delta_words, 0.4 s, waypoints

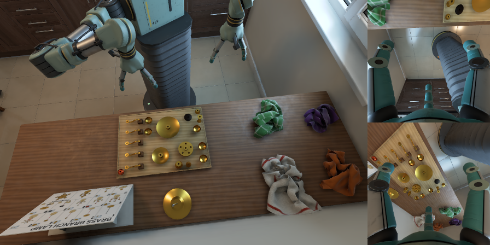R -210 634 481, 0 100 0, 83 0 56, 142, tips 0 -82 147, 71 41 147, -71 41 147. L 179 614 608, 0 100 0, -82 0 -57, 142, tips 0 82 147, 71 -41 147, -71 -41 147. Base. Camera 1010, -2 92 39, 100 2 0

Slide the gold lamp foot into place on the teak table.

R up 1 away 1 L away 1 tipaway 0 B588541532
